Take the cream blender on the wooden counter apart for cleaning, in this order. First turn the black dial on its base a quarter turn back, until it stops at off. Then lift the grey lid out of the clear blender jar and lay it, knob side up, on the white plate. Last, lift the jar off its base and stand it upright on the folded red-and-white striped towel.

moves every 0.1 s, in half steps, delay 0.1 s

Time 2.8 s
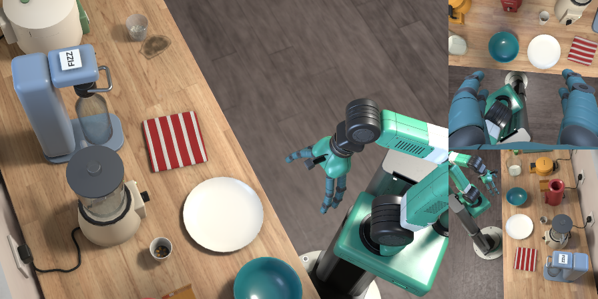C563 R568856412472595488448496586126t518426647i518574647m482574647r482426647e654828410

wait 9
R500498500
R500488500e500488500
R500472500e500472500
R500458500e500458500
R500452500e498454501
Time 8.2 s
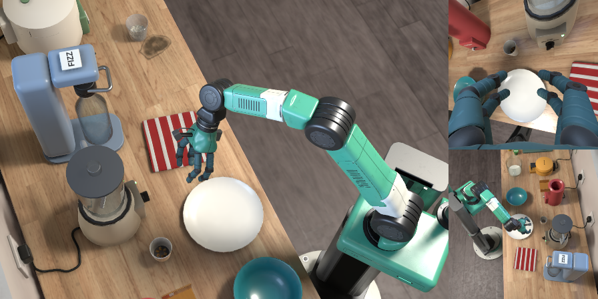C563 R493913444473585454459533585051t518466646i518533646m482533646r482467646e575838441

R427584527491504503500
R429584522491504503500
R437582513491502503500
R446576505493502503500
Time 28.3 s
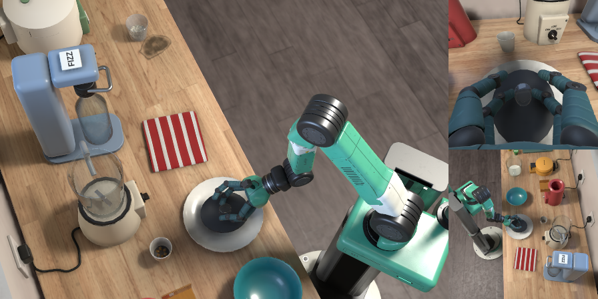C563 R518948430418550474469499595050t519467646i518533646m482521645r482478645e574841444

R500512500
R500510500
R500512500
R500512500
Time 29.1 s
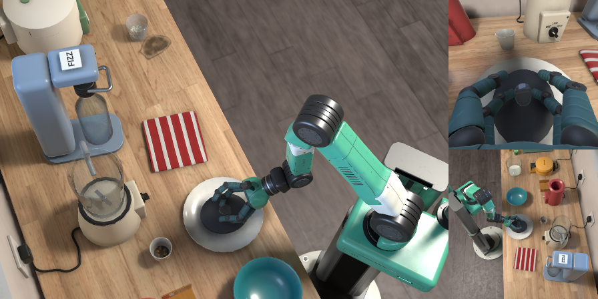C563 R518950430418550474469499595050t519467646i518533646m482521644r482479644e572843445

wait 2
Rt500499500i500501500m500491497r500509497
Rt500489502i500511502m500503502r500497502
Rt500466500i500534500m500531504r500470504
Rt500447490i500551492m500561497r500438497
Rt500446481i500558480m500573484r500430486
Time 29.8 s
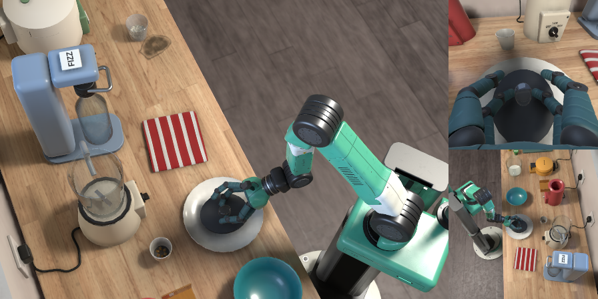C563 R518950430418550474469499595073t519455648i518543649m482526647r482473647e572843445

Rt500464482i500541481r500447481
Rt500482487i500523486m500531482r500470482
Rm500513491
hold
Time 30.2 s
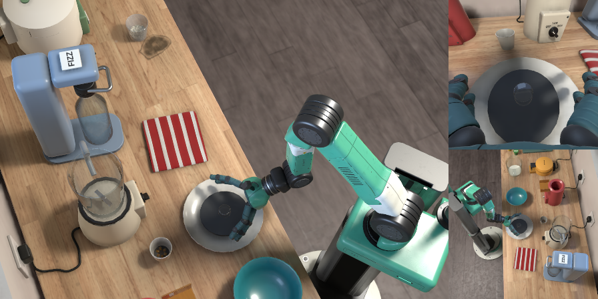C563 R518950430418550474469499595126t519406634i518600631m482597633r482404633e572843445

hold
hold
R498486501498502501500t500505504i500494504m500494504r500506504
R496470500
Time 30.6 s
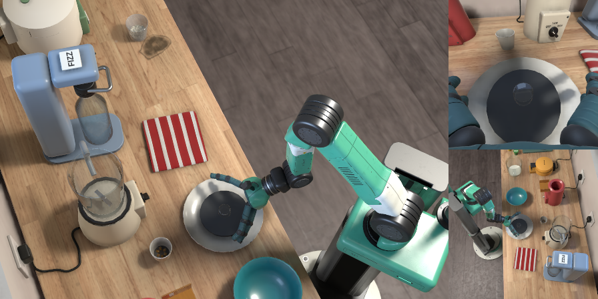C563 R518950430418550474469499595126t519399627i518601629m482603628r482398629e572843445

R489454498499504498500
R479446495501506497500t500506505i500495503m500495503r500505503
R466438494502510495500i500496502m500495503r500505503
R455430493502512495500r500504502
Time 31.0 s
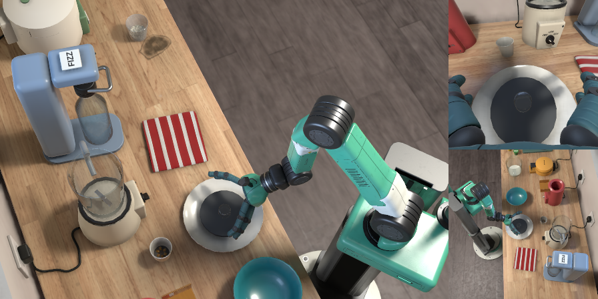C563 R515941430417551477473500596126t519406633i518594634m482596633r482405633e580833437

R443420491500516496500t500504502i500494503m500494503r500506503
R438418489500520494500t499500500i500499500m500498500r500501500
R431414487500522494500t500499500
R431414487502522493500i500502499
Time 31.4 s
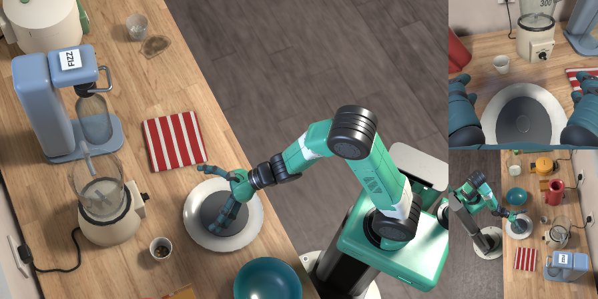C563 R505927429417554485483500598126t519410636i518590636m482590636r482410636e589825427

R431412487502522493500m500501500
R433414486500522494500m500501500
R436418488500520496500
R439424491500520496500
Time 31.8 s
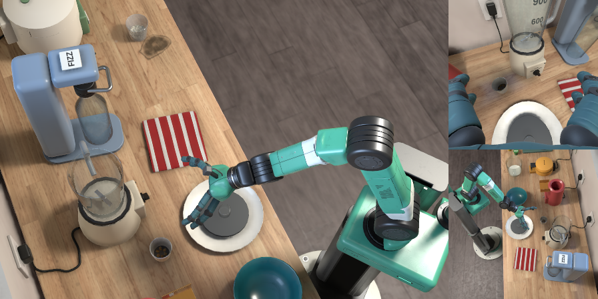C563 R489907426419559500500501600126t519408635i518592635m482592635r482409635e596821417

R452440490499514496500
R466458494499510496500
R476472498501508497500
R478474499502508499500
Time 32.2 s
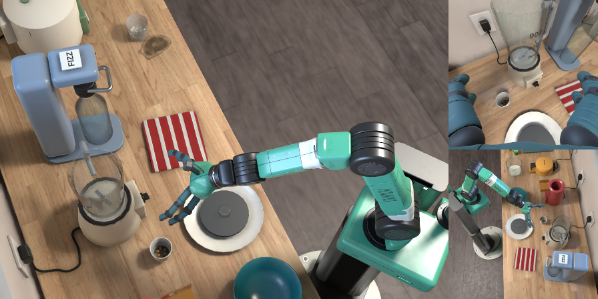C563 R480897424421561506509501600126t519408635i518592635m482592635r482409635e596821415

R480474497
R480474497500506500500
R475470496499508498500
R457452493499514498500
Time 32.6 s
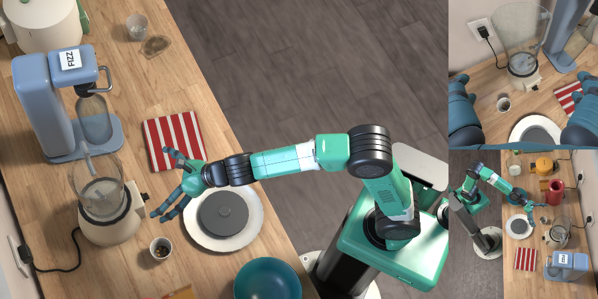C563 R476891424422561510513501599126t519408635i518592635m482592635r482409635e594822414

R438432489499518498500
R427428489501520497500
R426436491500520496500
R428460497499518498500
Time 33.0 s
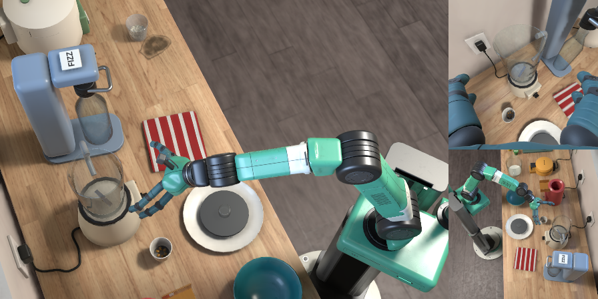C563 R465879422425563519525500597126t519408635i518592635m482592635r482409635e587825412

R432482502500514500500
R445506506501510502500
R459520509
R473524508
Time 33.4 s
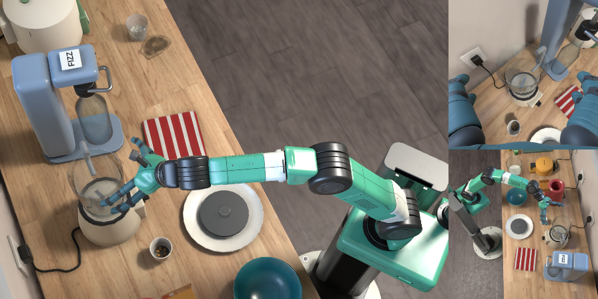C563 R452875422428564526535500594126t519408635i518592635m482592635r482409635e573835410

R483520506500500500500
R491512503
hold
hold
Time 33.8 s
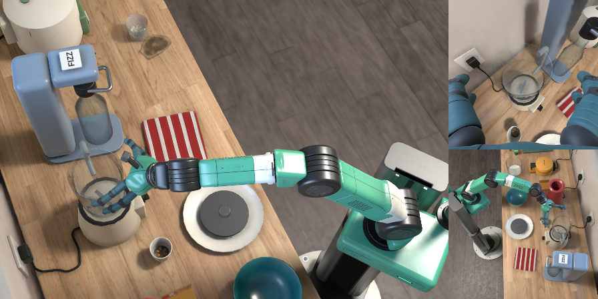C563 R447879424428564527535500593126t519408635i518592635m482592635r482409635e568839410

hold
R491508503
R478520508
R465532515
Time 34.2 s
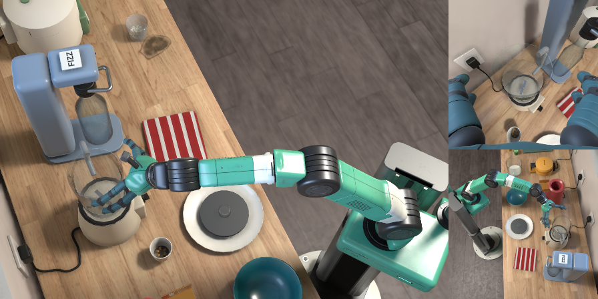C563 R447879424428564527535500594126t519408635i518592635m482592635r482409635e568839410

R461534517
R463532514500498500500
R468528512
R474522510
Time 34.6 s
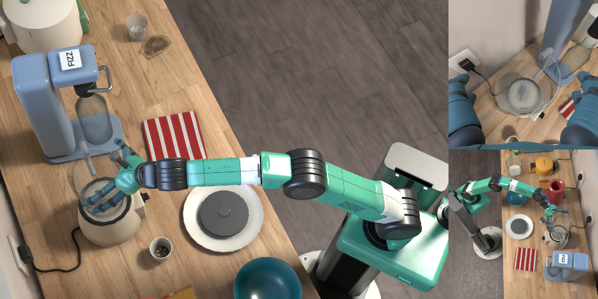C563 R439887427428564526535500594126t519408635i518592635m482592635r482409635e559849412

R481518507
R489510504
R496502501
hold
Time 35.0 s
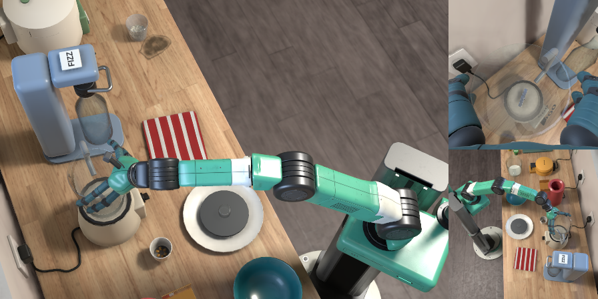C563 R435890428428564526535500594126t519408635i518592635m482592635r482409635e556852412

hold
hold
Rt500507505i500495504m500495504r500504504
hold
Rt500507505i500495504m500495504r500504504
